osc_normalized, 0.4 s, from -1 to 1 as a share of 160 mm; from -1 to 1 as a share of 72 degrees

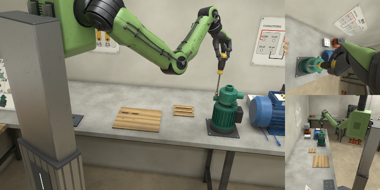R 610 -394 385, -17 -32 -93, 97 -21 -11, 24, tips 15 27 124, 24 65 125, 6 66 125, -10 40 63. Base. Camera -530 -760 767, 72 52 -46, 60 -80 2

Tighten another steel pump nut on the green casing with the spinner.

[0.004, -0.006, -0.001, 0.079, -0.022, -0.163, 0.81, 0.000, 0.000, 0.000, 0.000, 0.000, 0.000, 0.000, 0.000, 0.000, 0.000, 0.000, -0.017, 0.000, 0.000, 0.000]
